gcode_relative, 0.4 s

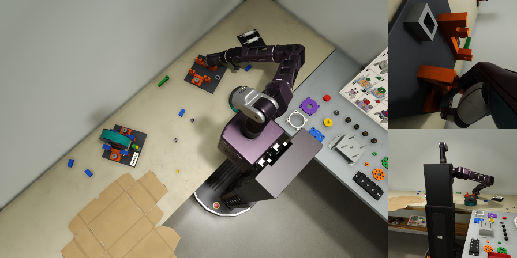R 506 -290 35, 68 -19 -71, 27 96 0, 10, tips 9 21 104, 13 51 104, 6 38 53, -8 35 47, -18 35 43. Base. Camera -4 305 1305, 21 -20 -96, -70 -71 -1

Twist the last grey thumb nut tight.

G91 G1 X-0.2 Y-0.7 Z0.1 A0.1 B0.0 C-1.3 S0.0
M100 (thumb) 0.7 0.9 -0.8
M100 (index) -0.7 1.1 2.4
